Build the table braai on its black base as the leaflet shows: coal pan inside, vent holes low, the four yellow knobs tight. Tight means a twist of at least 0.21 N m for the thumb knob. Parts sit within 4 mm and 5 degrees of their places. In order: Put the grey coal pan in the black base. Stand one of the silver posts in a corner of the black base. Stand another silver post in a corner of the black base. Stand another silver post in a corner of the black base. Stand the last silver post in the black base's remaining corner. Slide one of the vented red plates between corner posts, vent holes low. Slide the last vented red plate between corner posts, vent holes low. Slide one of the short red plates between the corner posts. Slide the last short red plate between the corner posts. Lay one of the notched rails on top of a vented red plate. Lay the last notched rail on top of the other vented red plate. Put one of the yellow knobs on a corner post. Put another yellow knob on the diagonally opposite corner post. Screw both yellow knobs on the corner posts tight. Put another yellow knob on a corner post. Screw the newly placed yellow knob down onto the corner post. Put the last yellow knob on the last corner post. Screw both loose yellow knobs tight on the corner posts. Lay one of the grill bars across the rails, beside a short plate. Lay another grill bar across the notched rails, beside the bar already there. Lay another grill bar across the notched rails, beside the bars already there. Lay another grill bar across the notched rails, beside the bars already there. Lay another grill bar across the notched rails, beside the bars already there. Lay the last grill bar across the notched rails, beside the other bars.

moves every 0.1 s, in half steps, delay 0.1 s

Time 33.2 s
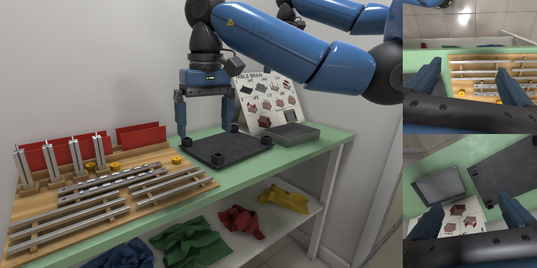C521 R571519454500600500407500462094e635480411 L503543362500600500407500462094e576509338

hold
B502502500
B507505500
B513511500
B519516500
B524520499
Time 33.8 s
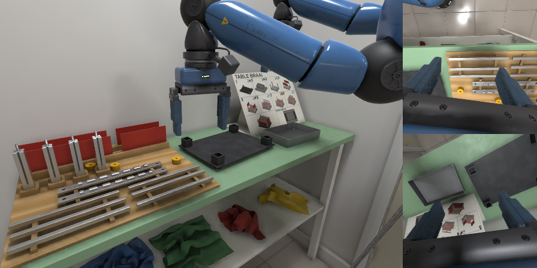C521 R567518455500600500407500462094e632480412 L500542364499600500407500462094e572509340

B528523499
B531526500
L500500500 B532527500
B532526500
B530525499
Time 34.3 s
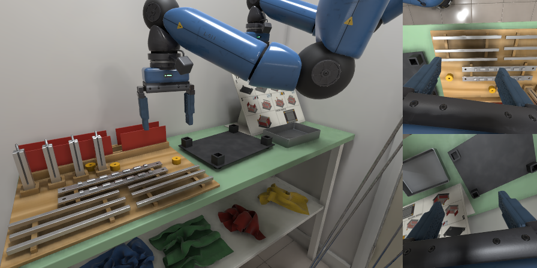C521 R547519466500600500407500462094e614480422 L480543375500600500407500462094e554509349

B527522499
B523519500
B518515500
B512510500
hold
